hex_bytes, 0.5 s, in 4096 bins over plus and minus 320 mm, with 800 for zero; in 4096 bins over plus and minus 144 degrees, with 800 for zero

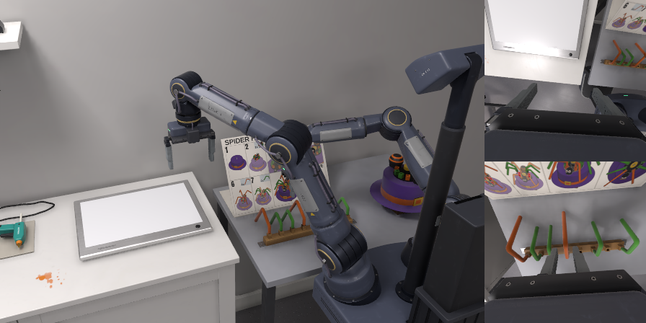R 200 905 1363, 2 100 -5, 94 0 35, 29. L -145 645 1138, 0 100 0, 93 0 38, 110. Base. Camera 1048, 0 50 87, 100 0 0

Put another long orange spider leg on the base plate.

8017FD8187FD7FE7FBBCD800800800800800800000800800800
